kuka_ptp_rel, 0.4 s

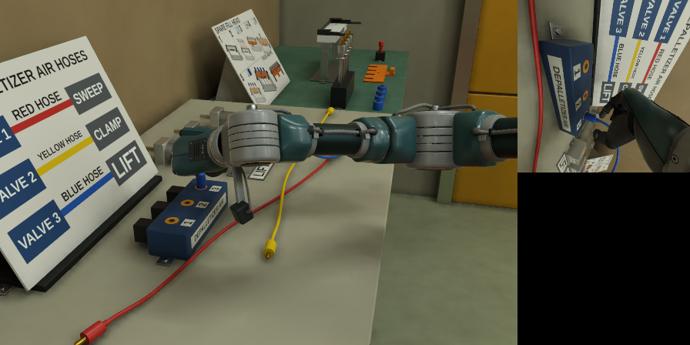R joints 63 46 -57 86 8 -85 5, 674 -400 950, 2 -85 -53, 100 4 -3, 14, tips 15 23 125, 18 61 124, 7 44 74, -10 40 66, -21 39 60. Torso joints 622. Base. Camera 484 447 1332, 10 -91 -41, -99 -11 -1

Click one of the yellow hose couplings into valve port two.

PTP_REL {A1 -1.25, A2 2.42, A3 7.53, A4 11.45, A5 10.07, A6 -9.25, A7 3.51}
GRIP(18.3)
SET_index({index_x -3.1, index_y 9.4, index_z 1.1})
